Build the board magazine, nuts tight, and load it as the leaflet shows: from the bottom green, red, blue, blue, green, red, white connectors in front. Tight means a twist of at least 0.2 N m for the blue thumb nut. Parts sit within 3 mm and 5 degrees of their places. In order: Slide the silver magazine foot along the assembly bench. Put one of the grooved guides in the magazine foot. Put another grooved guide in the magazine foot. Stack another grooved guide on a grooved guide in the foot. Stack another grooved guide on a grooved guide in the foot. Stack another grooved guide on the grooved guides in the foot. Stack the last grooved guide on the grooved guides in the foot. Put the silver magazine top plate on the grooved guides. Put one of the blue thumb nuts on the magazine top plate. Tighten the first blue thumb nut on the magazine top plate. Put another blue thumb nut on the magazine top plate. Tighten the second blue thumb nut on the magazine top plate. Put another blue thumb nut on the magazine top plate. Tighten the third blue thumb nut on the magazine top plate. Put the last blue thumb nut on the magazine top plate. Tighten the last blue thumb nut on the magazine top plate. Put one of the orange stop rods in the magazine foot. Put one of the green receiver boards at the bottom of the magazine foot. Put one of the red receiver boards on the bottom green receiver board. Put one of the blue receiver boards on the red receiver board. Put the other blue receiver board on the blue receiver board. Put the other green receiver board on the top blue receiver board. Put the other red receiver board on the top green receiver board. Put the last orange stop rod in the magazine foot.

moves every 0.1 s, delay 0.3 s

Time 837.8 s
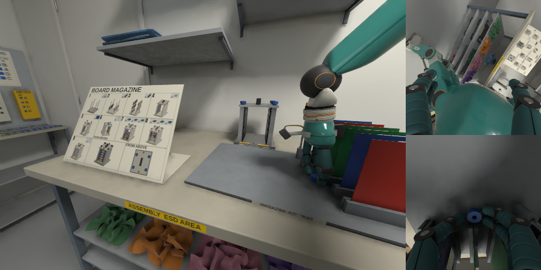C516 R577553328516598493536501593032t500474645i512524646m488524646e609439305 L442538157520558579474425561126t500575645i512426647m488426647e503507091 E454516

Rt500504500i500496500m500495500
Rm500495500
Rt500504501i500496501m500495500
Rt500499501i500496501m500500499
Ri500496500m500500499
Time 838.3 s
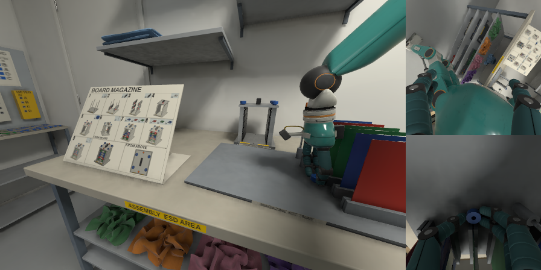C516 R577554328516598493536501593020t500480645i512518646m488517647e609440306 L442538157520558579474425561126t500575645i512426647m488426647e503507091 E454516

Rt500501499i500499499m500498499
Rt500510497i500495498m500493499
Rt500516494i500492497m500489497
Rt500516494i500490496m500489496
Rm500488496
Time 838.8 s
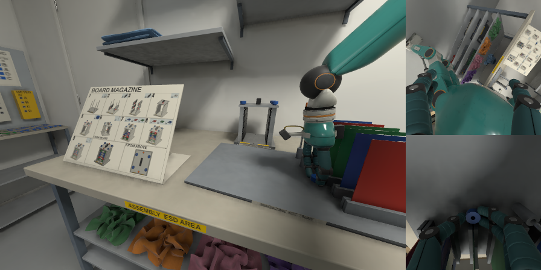C516 R577554328516598493536501593019t500480646i512516646m488516646e609440306 L442538157520558579474425561126t500575645i512426647m488426647e503507091 E454516

Ri500489496m500487495
hold
hold
hold
hold
R500486500
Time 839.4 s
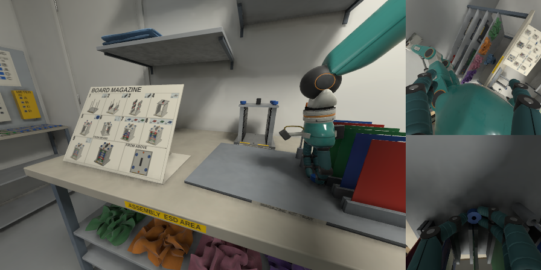C516 R577554328516598493536501593016t500482645i512515646m488515647e609440306 L442538157520558579474425561126t500575645i512426647m488426647e503507091 E454516

R497472501500498500500
R488464504500493500500e504489486
R479462508500489500500
R474460511500484499500t500515494m500487495
R471458512500481499500t500517493i500488495m500485494
R470457512499478500500t500518492i500486495m500484493
